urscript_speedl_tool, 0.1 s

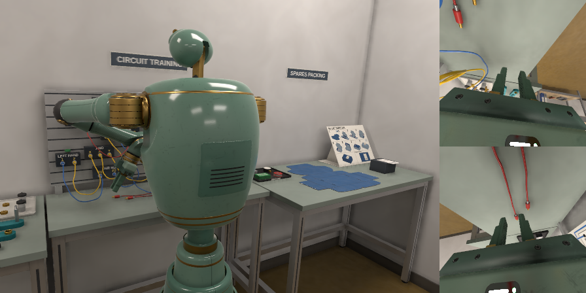R -65 442 1461, 44 86 25, -49 0 87, 26. L -407 427 1161, -43 86 -26, 51 0 -86, 26. Base. Camera 523, 1 20 98, 100 -5 0

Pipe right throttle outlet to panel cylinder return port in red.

speedl(in_tool([0.003, 0.000, -0.003, 0.00, 0.00, 0.00]), a=5) # right
rq_move(195) # right
speedl(in_tool([-0.003, 0.000, 0.003, 0.00, 0.00, 0.00]), a=5) # left
rq_move(195) # left
set_base([-0.001, -0.046, 0.00])
